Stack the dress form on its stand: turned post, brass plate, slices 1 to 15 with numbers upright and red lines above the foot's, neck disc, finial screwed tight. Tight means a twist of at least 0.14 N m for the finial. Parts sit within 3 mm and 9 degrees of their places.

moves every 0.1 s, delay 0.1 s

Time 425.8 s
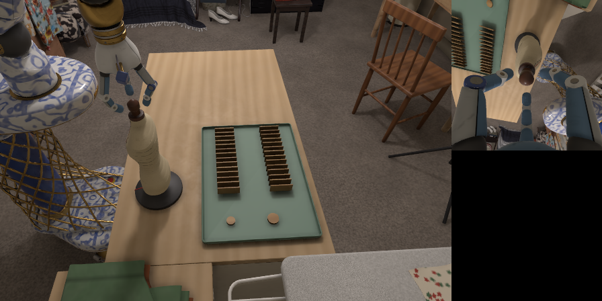C549 R442606384501600499402501518052t500466647i529517647m470517646e381536440

R470488519
R463493522
R460495523
R461496523
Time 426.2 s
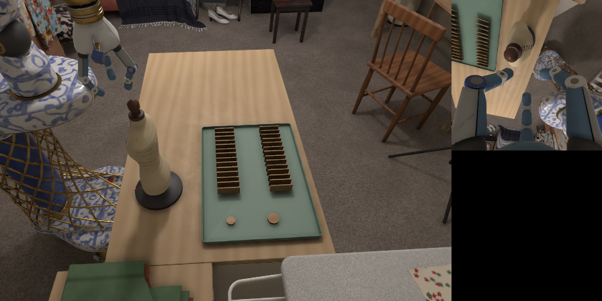C549 R427603393502600499402502518052t500466647i529517647m470517646e364528446

R467497520
R478498514
R488499507
R495500503
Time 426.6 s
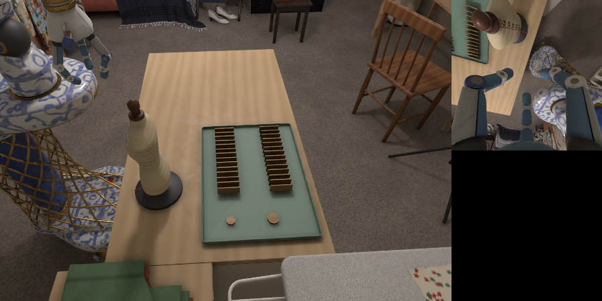C549 R416602399502600499402502518052t500466647i529517647m470517646e351525448

hold
hold
hold
hold
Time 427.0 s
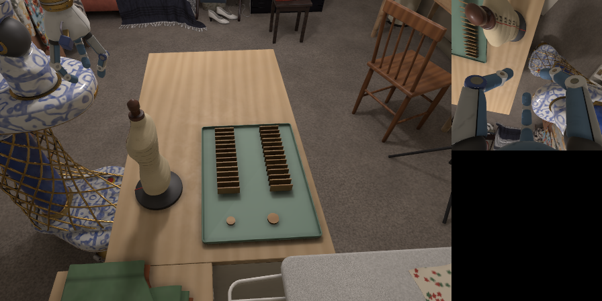C549 R416602400501600500402501518052t500466647i529517647m470517646e351525448

hold
hold
hold
hold
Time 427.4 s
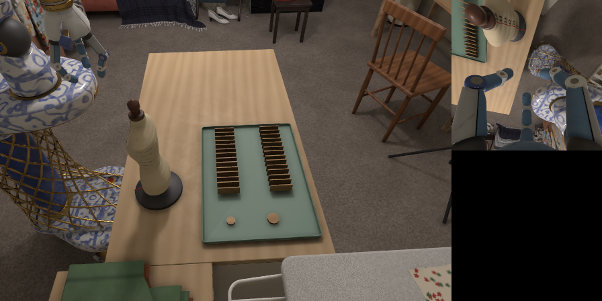C549 R416602400501600500402501518052t500466647i529517647m470517646e351525448

hold
hold
hold
hold
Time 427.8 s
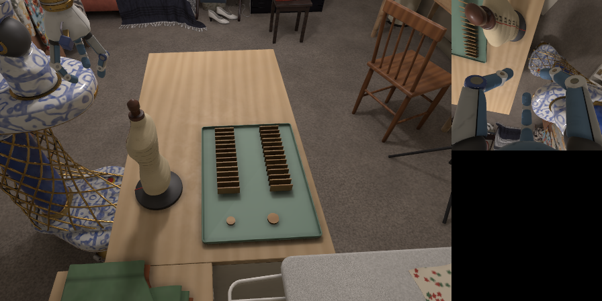C549 R416602400501600500402501518052t500466647i529517647m470517646e351525448

done
